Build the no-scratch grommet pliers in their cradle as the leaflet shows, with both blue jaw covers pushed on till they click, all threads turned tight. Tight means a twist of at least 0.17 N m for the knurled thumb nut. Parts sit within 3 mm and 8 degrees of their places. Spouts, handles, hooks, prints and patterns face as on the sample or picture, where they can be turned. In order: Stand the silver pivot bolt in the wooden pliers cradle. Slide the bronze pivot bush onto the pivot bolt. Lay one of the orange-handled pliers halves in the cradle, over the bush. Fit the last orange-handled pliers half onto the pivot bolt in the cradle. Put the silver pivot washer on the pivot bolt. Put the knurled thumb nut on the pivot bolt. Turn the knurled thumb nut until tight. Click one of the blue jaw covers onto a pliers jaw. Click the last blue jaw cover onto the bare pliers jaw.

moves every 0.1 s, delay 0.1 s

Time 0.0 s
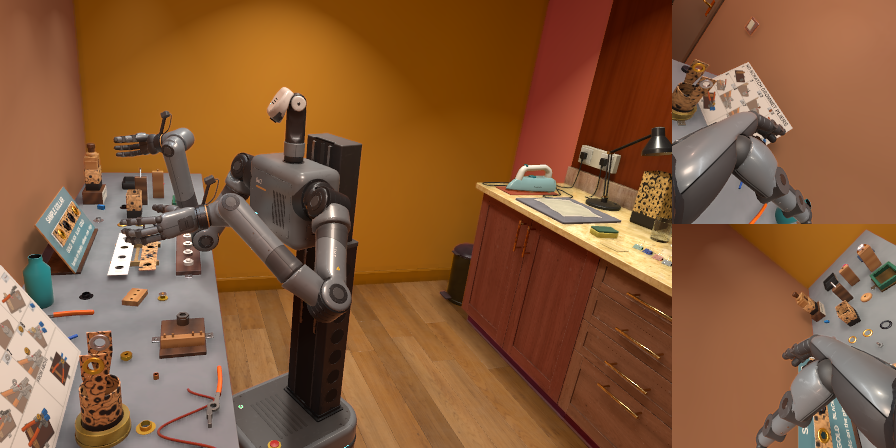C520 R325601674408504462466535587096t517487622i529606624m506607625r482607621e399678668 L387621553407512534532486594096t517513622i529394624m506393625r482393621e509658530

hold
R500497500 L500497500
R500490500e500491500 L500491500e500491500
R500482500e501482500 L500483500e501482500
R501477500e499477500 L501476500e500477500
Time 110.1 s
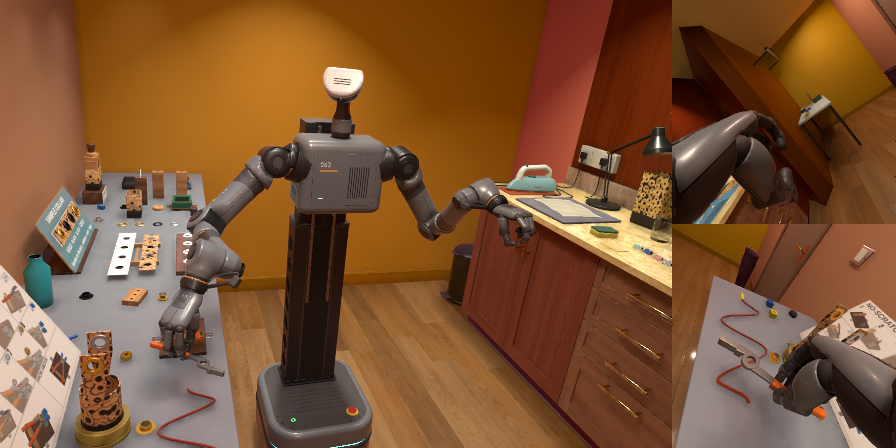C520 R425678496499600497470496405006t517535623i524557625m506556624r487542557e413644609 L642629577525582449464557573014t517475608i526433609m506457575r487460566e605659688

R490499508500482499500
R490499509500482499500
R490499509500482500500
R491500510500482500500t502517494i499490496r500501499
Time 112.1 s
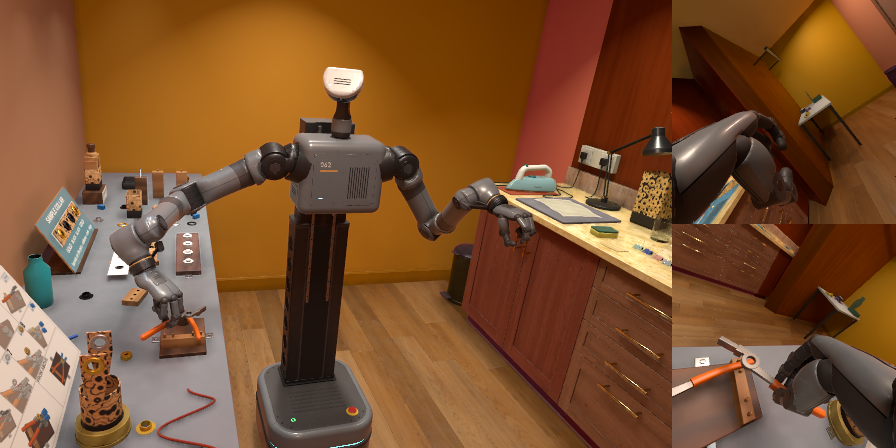C520 R409677530504600498589496454006t517535623i524557624m506556624r486543556e396630626 L642629577525582449464557573014t517475608i526433609m506457575r487460566e605659688

R496500525501482500500
R497499525501482500500
R497499525501481500500
R496499525500481500500
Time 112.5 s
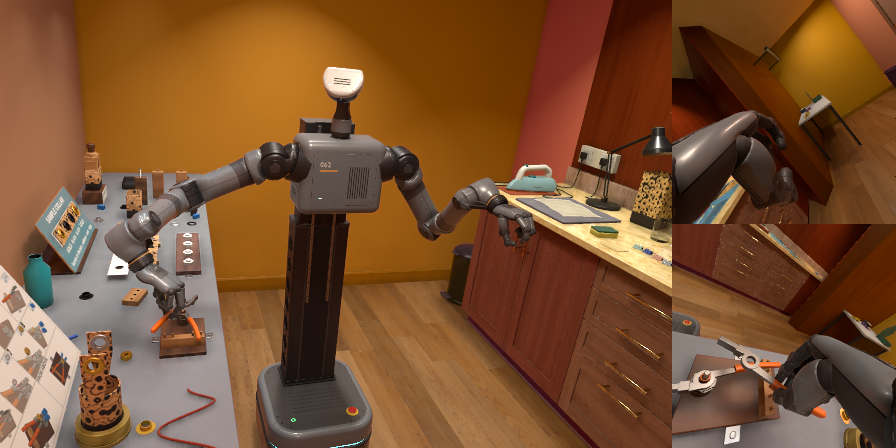C520 R406677541504600500598496481006t517535623i524557624m506556624r486543556e395628628 L642629577525582449464557573014t517475608i526433609m506457575r487460566e605659688

R496501524500482500500
R497506520501486500500
R499512511501492500500
R500514505
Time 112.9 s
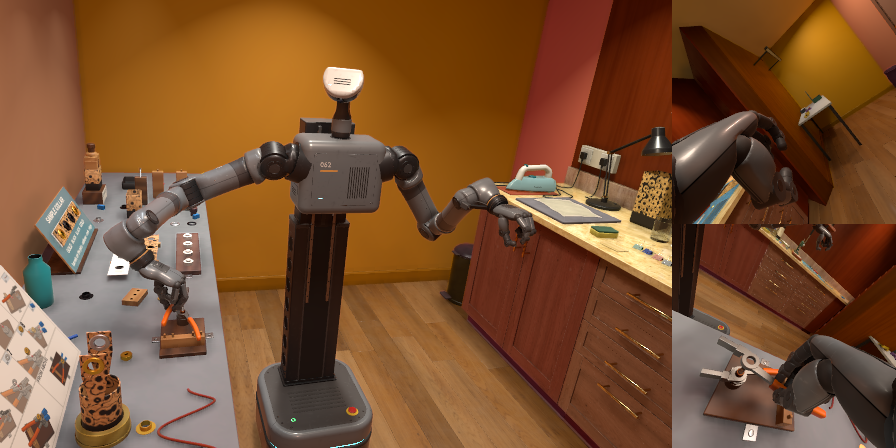C520 R405680549504600501600496502006t517535623i524557624m506556624r486543556e394628630 L642629577525582449464557573014t517475608i526433609m506457575r487460566e605659688

R500509501501499500500
R500504500
R500502500
hold
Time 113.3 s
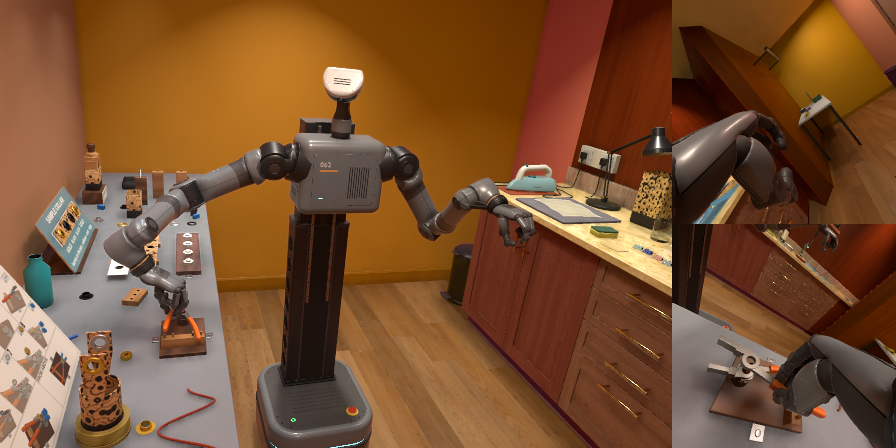C520 R405683549504600502600496503006t517535623i524557624m506556624r486543556e395629630 L642629577525582449464557573014t517475608i526433609m506457575r487460566e605659688

hold
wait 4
R502502498501501499500
R504504496502501498500
R503505497502500498500
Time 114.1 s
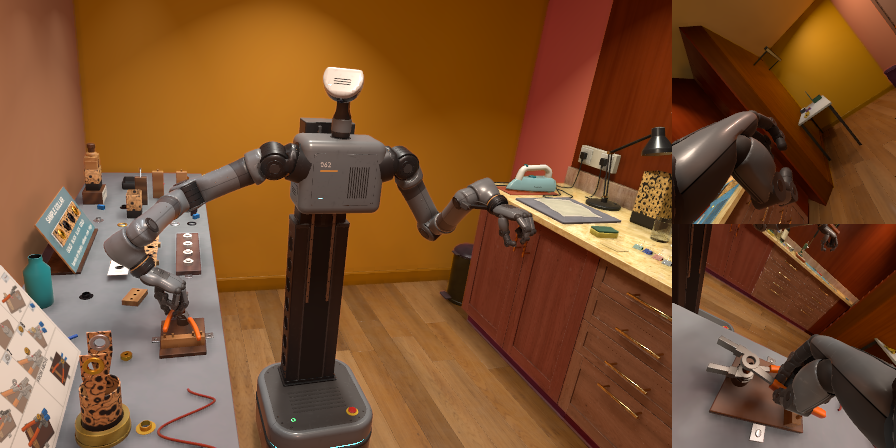C520 R405684549505600503600495502006t517535623i524557624m506556624r486543556e395630628 L642629577525582449464557573014t517475608i526433609m506457575r487460566e605659688

R502506498
R501507500
R501507500
R500507500
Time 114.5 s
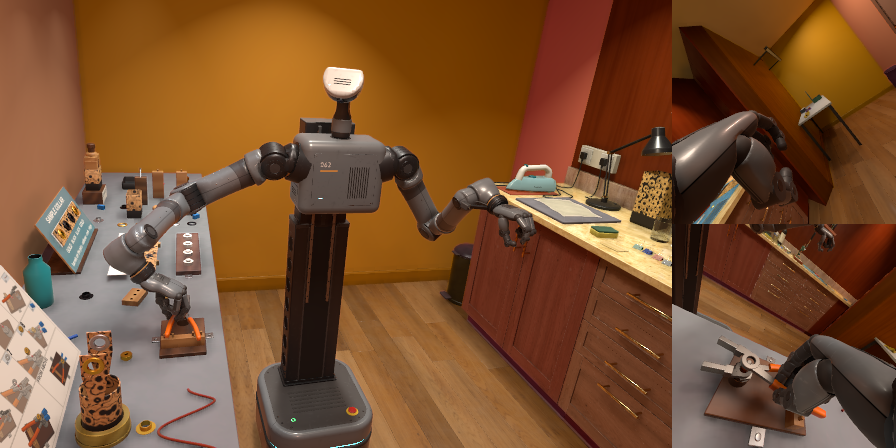C520 R406687548506600504600494502006t517535623i524557624m506556624r486543556e396631627 L642629577525582449464557573014t517475608i526433609m506457575r487460566e605659688

R500507500
R500507500
R500507500
hold
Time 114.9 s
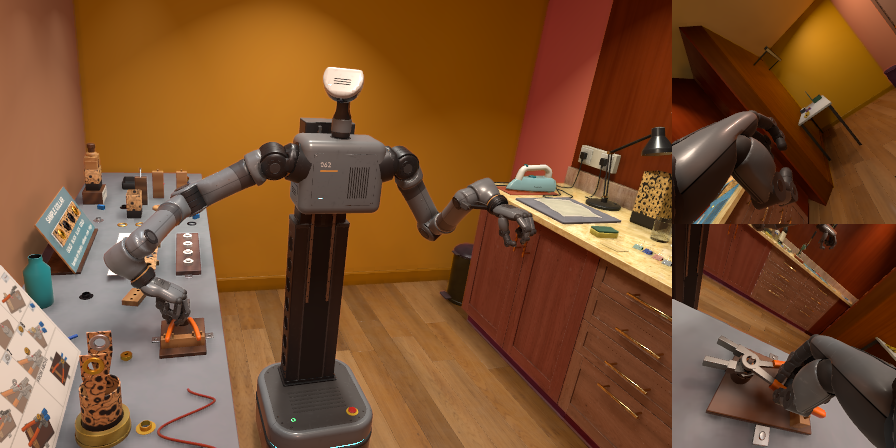C520 R406690548506600504600494502006t517535623i524557624m506556624r486543556e397632626 L642629577525582449464557573014t517475608i526433609m506457575r487460566e605659688

hold
hold
R500501500t502513496i499492497m500494498
Rt501504499i500497499m500498499
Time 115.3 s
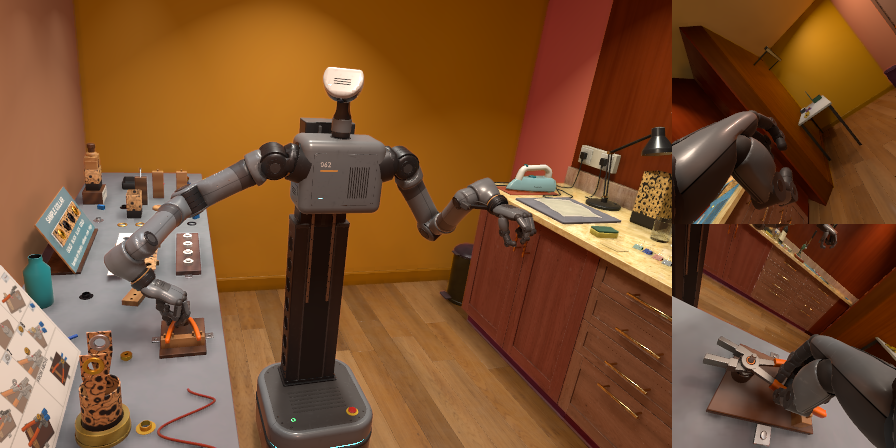C520 R406691548506600504600494502006t517535623i524557624m506556624r486543556e397633626 L642629577525582449464557573014t517475608i526433609m506457575r487460566e605659688

Rt500499500i500501500m500501500
Rt500499500m500501500
Rt500499500i500502500m500502500
Rt500498500i500502500m500502500
Rt500494500i501507500m500507500r500499502
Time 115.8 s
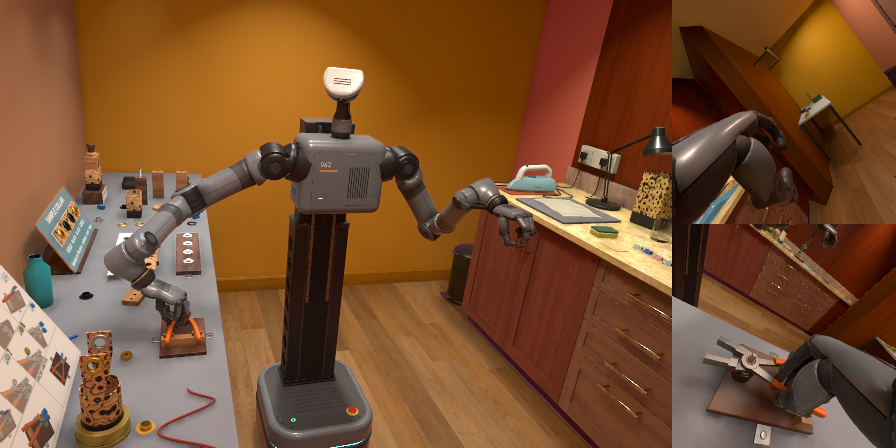C520 R406691548506600504600494502011t516532624i525560624m506559624r486543556e397633626 L642629577525582449464557573014t517475608i526433609m506456575r487460566e605659688

Rt500491500i501508500m500509500r500499505
Rt500495500r500498508
Rr500498507
Rr500499505
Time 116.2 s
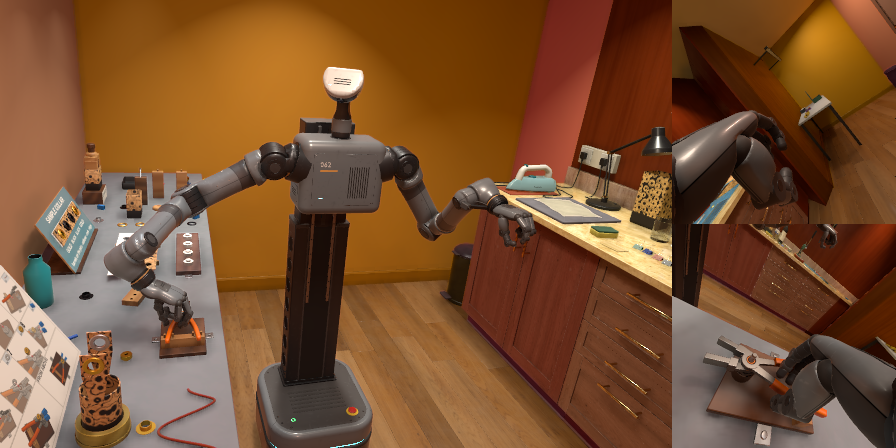C520 R406691548506600504600494502026t516525624i525567624m506567624r487540563e397633626 L642629577525582449464557573014t517475608i526433609m506457575r487460566e605659688

Ri500501500r500500503
hold
R500499500
R500497501
R500489501
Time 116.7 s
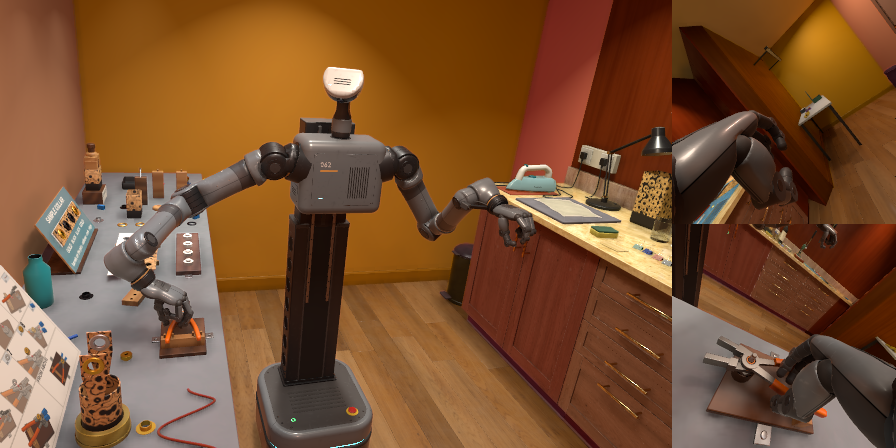C520 R406691548506600504600494502026t516525624i525568624m506568624r487540566e397632627 L642629577525582449464557573014t517475608i526433609m506457575r487460566e605659688

R500480499500501500500
R502469492500504498500e494488499
R504462484500508497500
R506466474499512496500
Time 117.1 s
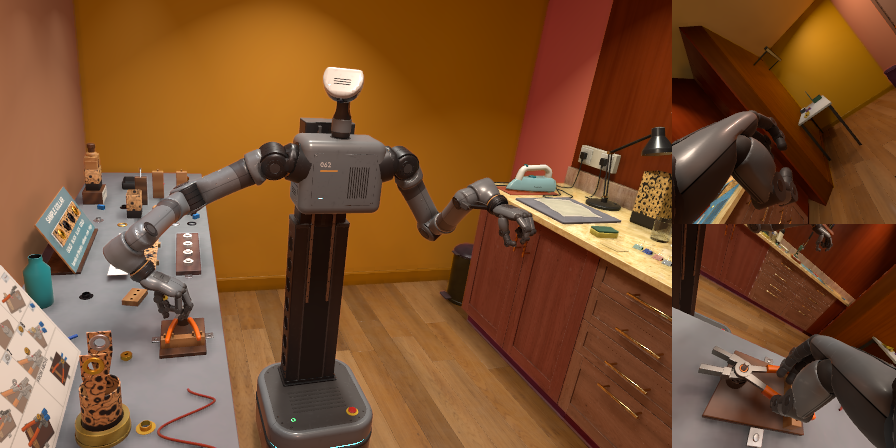C520 R407680546508600504600492498026t516525624i525568624m506568624r487540566e395628626 L642629577525582449464557573014t517475608i526433609m506457575r487460566e605659688

R508474467499516494500
R509478465499518493500
R509479466498518493500
R510480469496518494500
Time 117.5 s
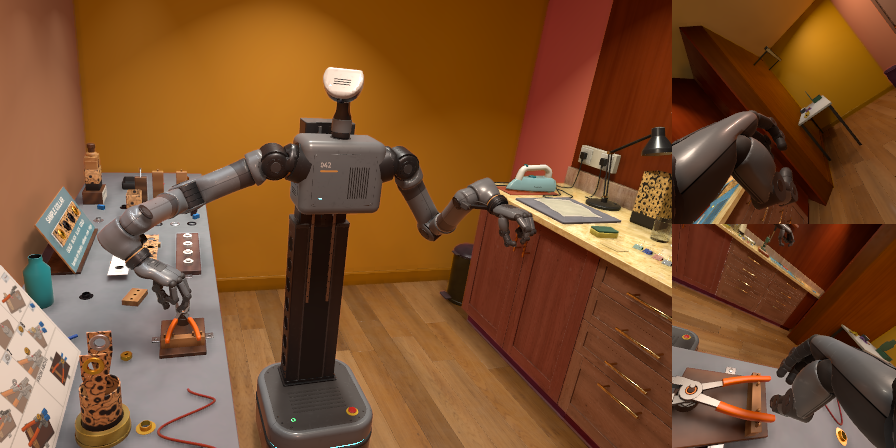C520 R411669532517599500595484474026t516525624i525568624m506568624r487540566e397628620 L642629577525582449464557573014t517475608i526433609m506457575r487460566e605659688

R511480472496518495500
R513479475496517495500
R514479478495517494500
R515480481495518495500e499503511
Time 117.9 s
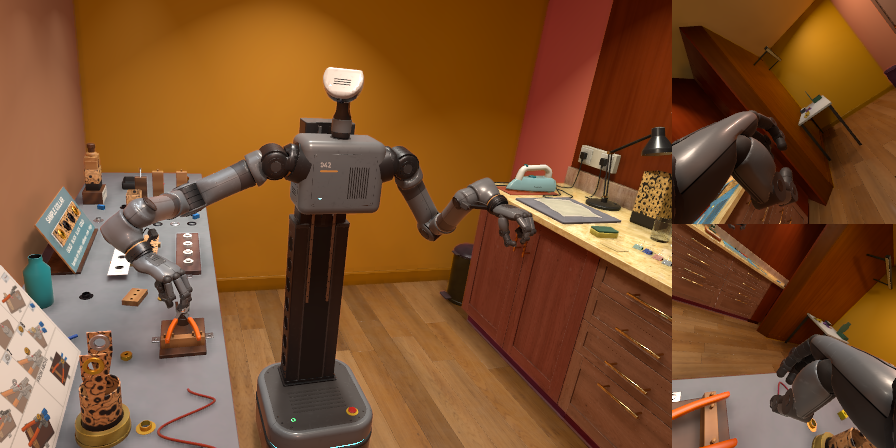C520 R417659520524596490583474451026t516525624i525568624m506568624r487540566e397630621 L642629577526582449464557573014t517475608i526433609m506457575r487460566e605659688

R515480485495518495500e498502514
R517479489495518496500
R519479492495518496500
R520479495494518496500
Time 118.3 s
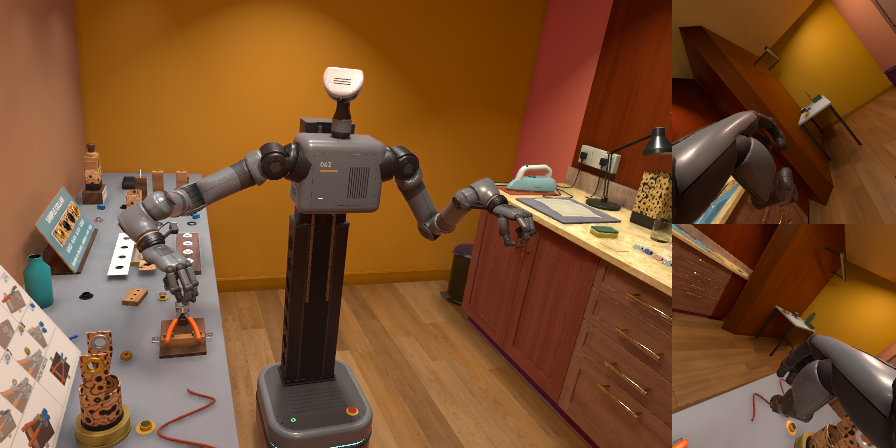C520 R425650513526594476565465433026t516525624i525568624m506568624r487540566e396631627 L642629577526582449464557573014t517475608i526433609m506457575r487460566e605659688

R521480498494517496500
R523480502494517497500
R525480504493518497500
R526480507493517497500
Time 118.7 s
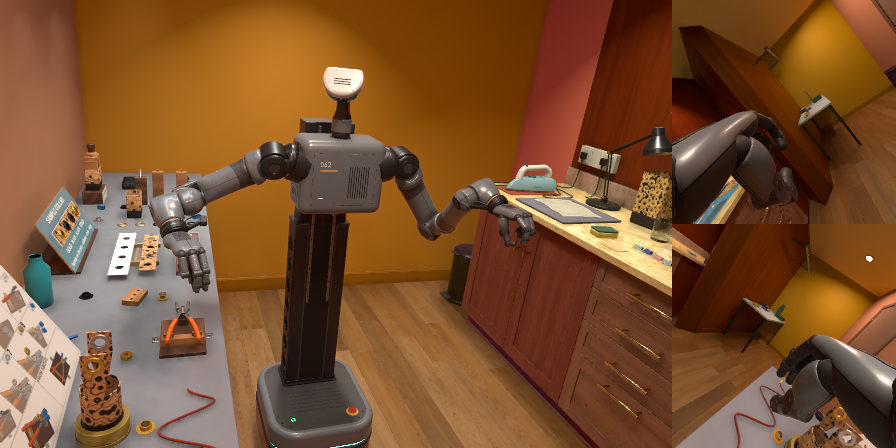C520 R434641513522590462544456422026t516525624i525568624m506568624r487540566e395632635 L642629577525582449464557573014t517475608i526433609m506457575r487460566e605659688

R527479508493517498500
R527480509494518499500
R526480510494517499500
R521483509494514499500
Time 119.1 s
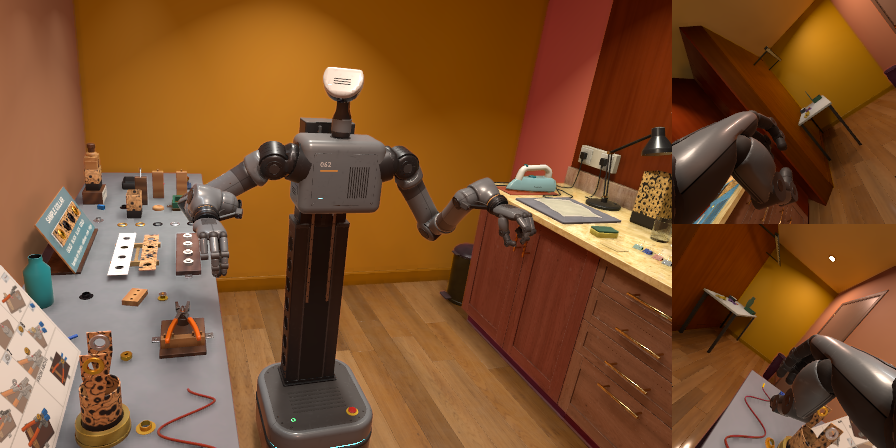C520 R445633517513585449520447418026t516525624i525568624m506568624r487540566e403645637 L642629577526582449464557573014t517475608i526433609m506457575r487460566e605659688

R515487507496510500500
R508493504498506500500
R502498501
hold
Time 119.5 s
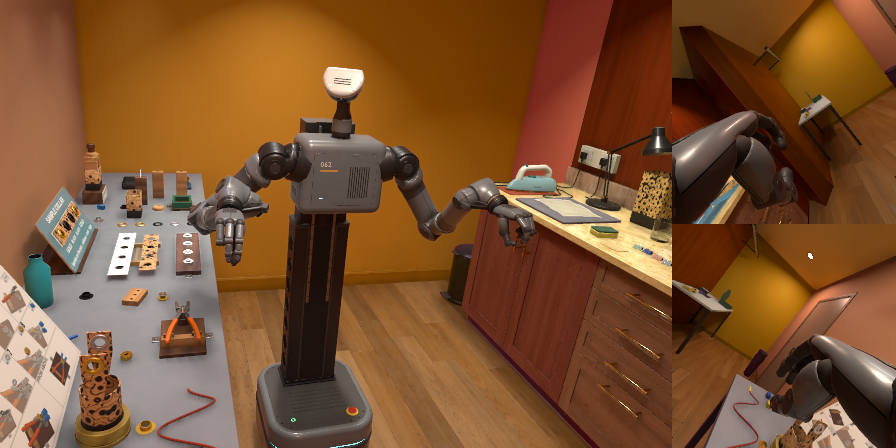C520 R451628520507582443509442419026t516525624i525568624m506568624r487540566e408649635 L642629577525582449464557573014t517475608i526433609m506457575r487460566e605659688

hold
hold
B500500497
B500500491
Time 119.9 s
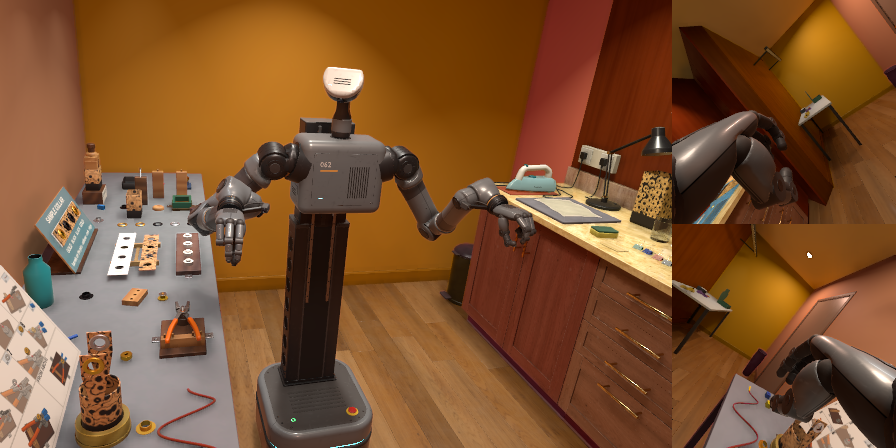C520 R450628520507582443509442419026t516525624i525568624m506568624r487540566e408649635 L642629577525582449464557573014t517475608i526433609m506457575r487460566e605659688

B499500484
B499500477
B499500472
R499500500 L499500500 B499500466
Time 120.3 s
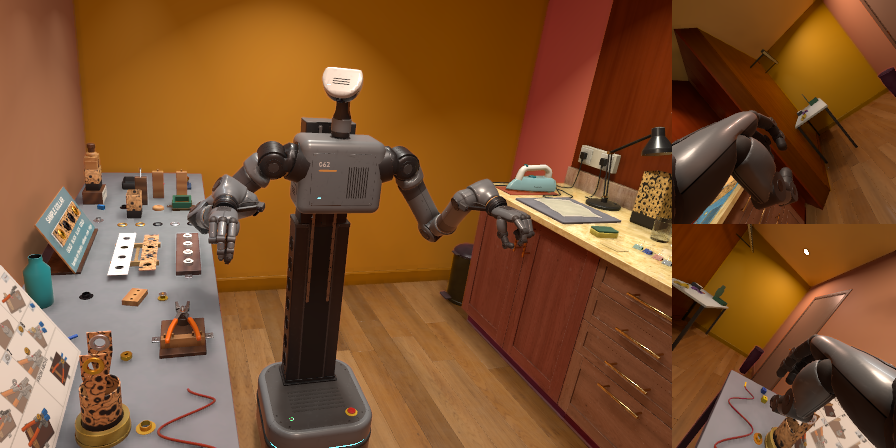C520 R442628523504582443505442418026t516525624i525568624m506568624r487540566e405649642 L636629571523582447467557575014t517475608i526433609m506457575r487460566e606659682

R499500500 L499500499 B498500461
B498500456
B498500451
B498500445
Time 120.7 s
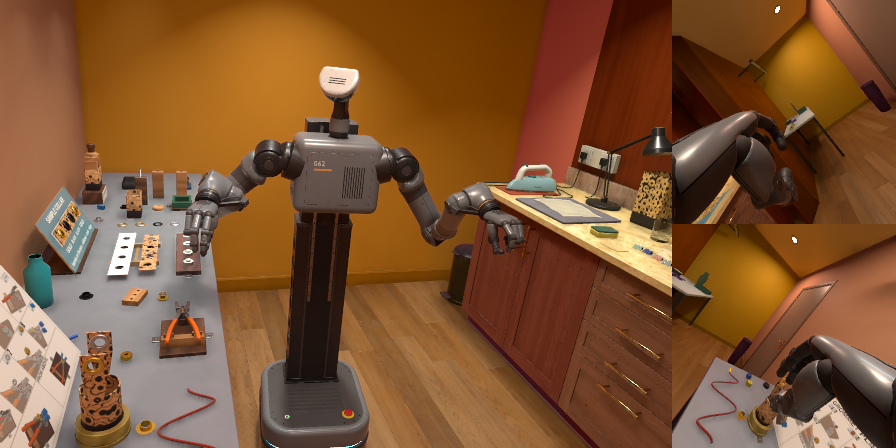C520 R424628533497582443495442418026t516525624i525568624m506568624r487540566e402649656 L622629556516582445477557579014t517475608i526433609m506457575r487460566e606659670

B498500441
R499500501 B498500436
L499500500 B497500432
B497500428
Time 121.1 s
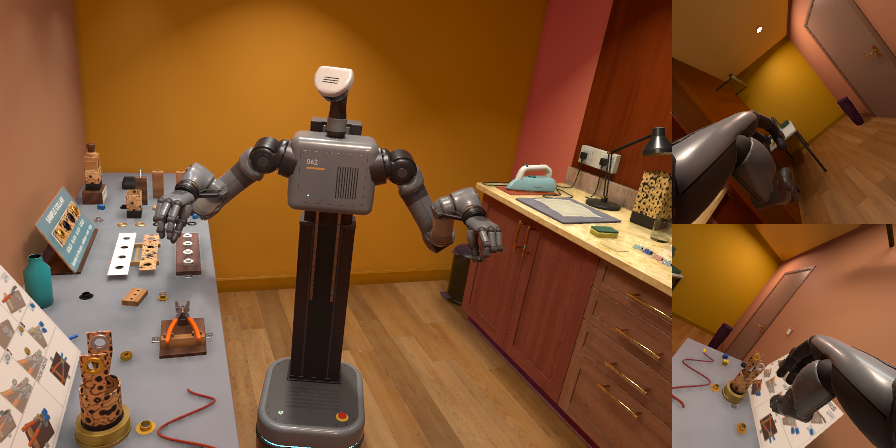C520 R399628552486582444480443421026t516525624i525568624m506568624r487540566e400649678 L598629538506582443492557582014t517475608i526433609m506456575r487460566e603659653

B497500426
B497500423
L500500499 B497500419
B497500417
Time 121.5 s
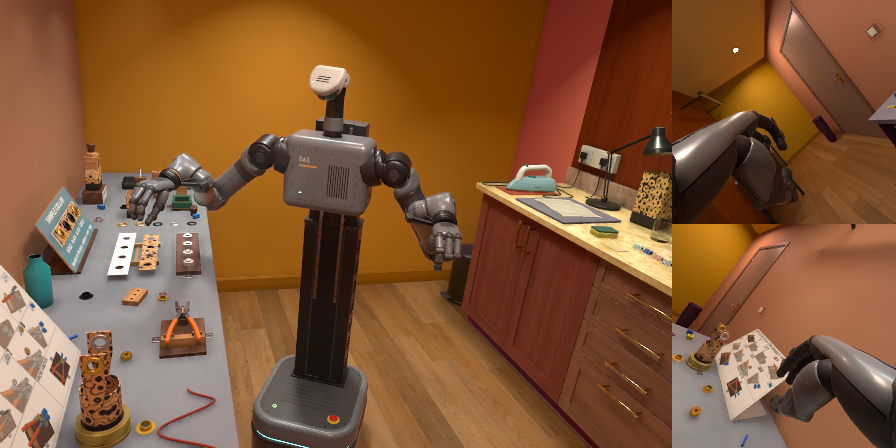C520 R377628577476582448465442426026t516525624i525568624m506568624r487540566e402649697 L570629524495582443508557582014t517475608i526433609m506457575r487460566e597659638

B497500416
B496500415
B496500414
B497500413
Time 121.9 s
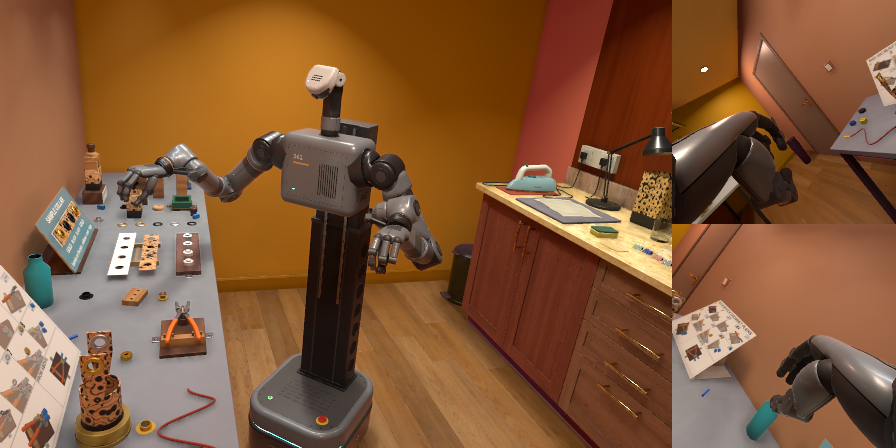C520 R356628614464582455447443437026t516525624i525568624m506568624r487540566e411649725 L530629515480582446528557577014t517475608i526433609m506457575r487460566e585659618

B497500414
B497500415
B496500416
B496500417
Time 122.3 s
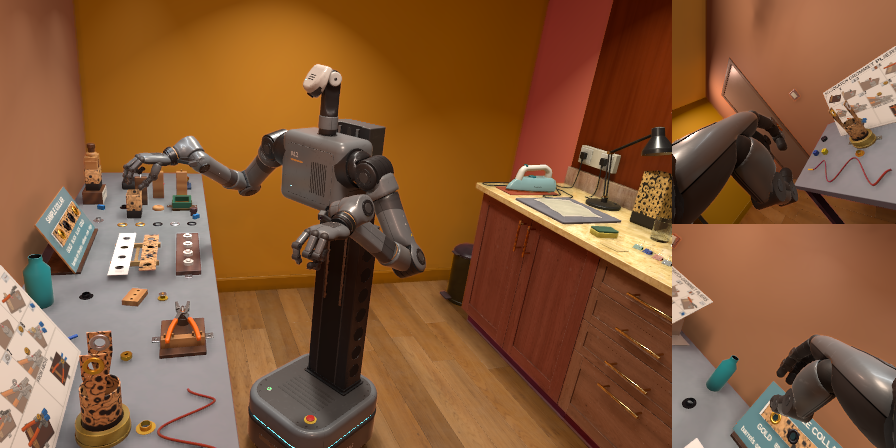C520 R346628656453582466433443453026t516525624i525568624m506568624r487540566e427649749 L488629516467582453547557567014t517475608i526433609m506456575r487460566e568659601

B497500419
B497500423
B497500426
B497500429
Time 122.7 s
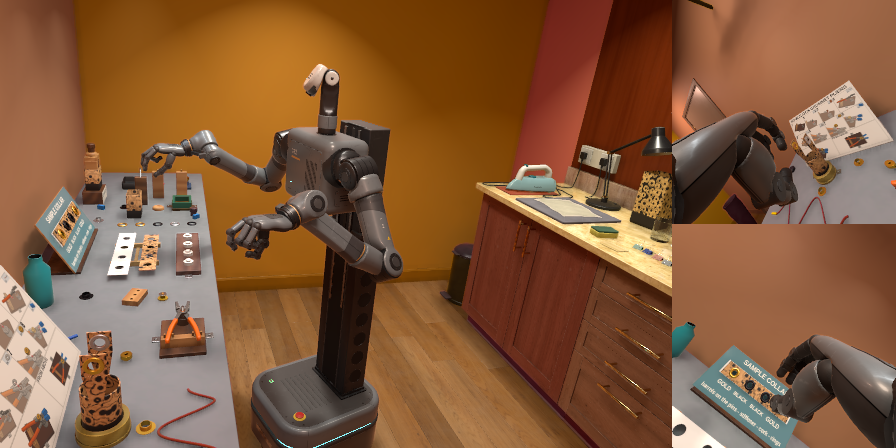C520 R347628702446582480423443472026t516525624i525568624m506568624r487540566e452649772 L446629529456582463563557552014t517475608i526433609m506457575r487460566e543659589

B497500432
B497500436
B498500441
L501500500 B498500446
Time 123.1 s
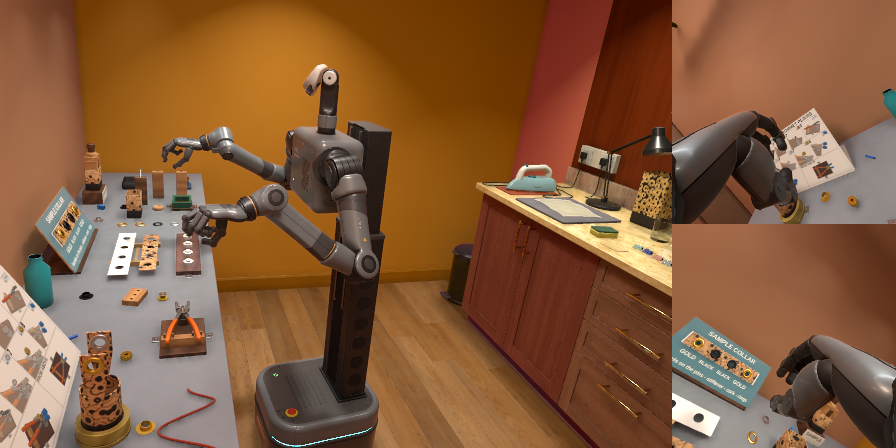C520 R355628735443582491419442489026t516525624i525568624m506568624r487540566e472649782 L417629546449582473572557538014t517475608i526433609m506456575r487460566e526659584

R499500499 B498500452
L501500499 B498500457
B498500462
B498500468
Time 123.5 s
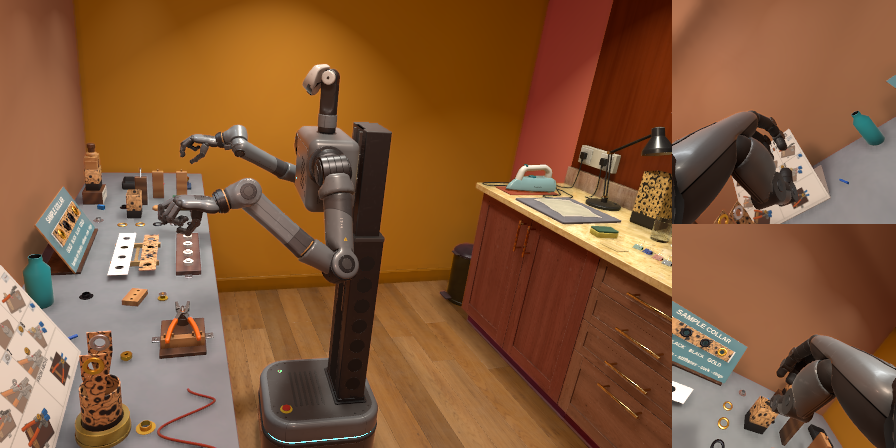C520 R365628757442582499418442500026t516525624i525568624m506568624r487540566e486649786 L400629560446582481577557528014t517475608i526433609m506457575r487460566e513659584

R500500499 B499500474
L500500499 B499500480
B500500486
R499499499 L501500499 B500500492
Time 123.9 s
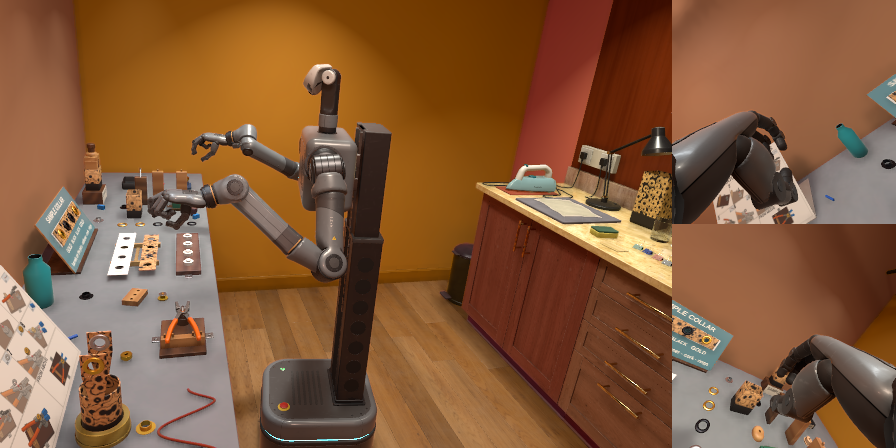C520 R371628767443582504418442506026t516525624i525568624m506568624r487540566e493649788 L392629569445582484579557522014t517475608i526433609m506457575r487460566e508659584

hold
R500500499
hold
hold
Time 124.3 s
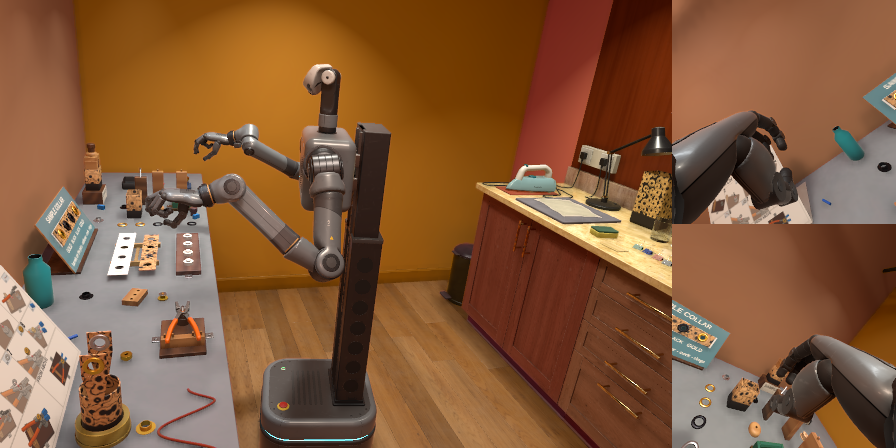C520 R372628769443582504419442507026t516525624i525568624m506568624r487540566e494649788 L391629570445582485579557521014t517475608i526433609m506457575r487460566e507659584

hold
L498507503500503498500t500504500i501496500
L496515507501505495500t500506500i501494499
L495523511502508492500
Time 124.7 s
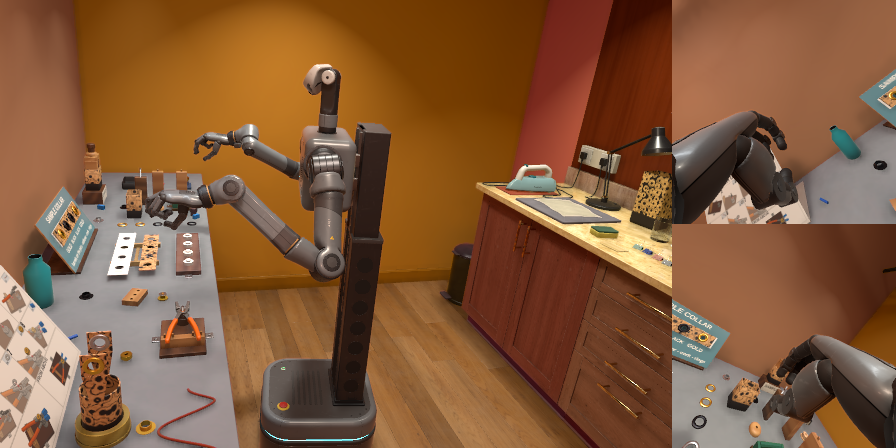C520 R372628769443582504419442507026t516525624i525568624m506568624r487540566e494649788 L390632572447584488582554519019t517478608i526430609m506456575r487460566e507658583

L493530514502511489500i500497500
L491535516501513488500
L490537517500514488500
L491537518500514487500
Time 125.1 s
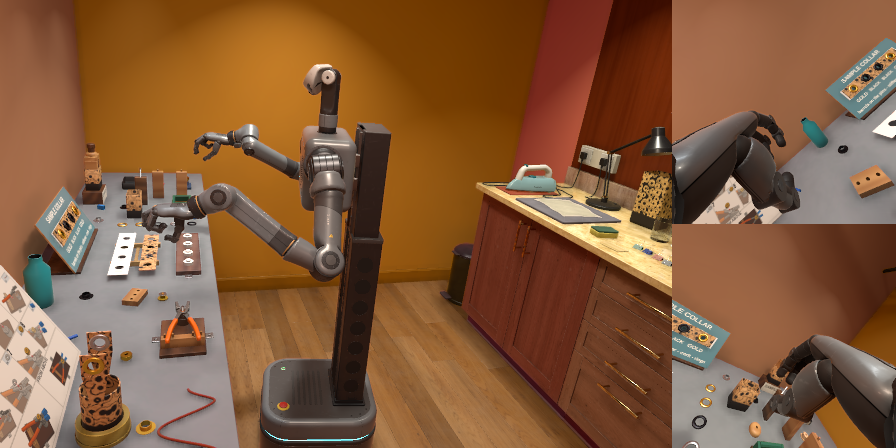C520 R372628769443582504419442507026t516525624i525568624m506568624r487540566e494649788 L387645577459591497591541506023t517481608i526427609m506456575r487460566e507656580

L491537519500514487500
L490537519499514487500
L490538518498514487500
L490540518497514487500
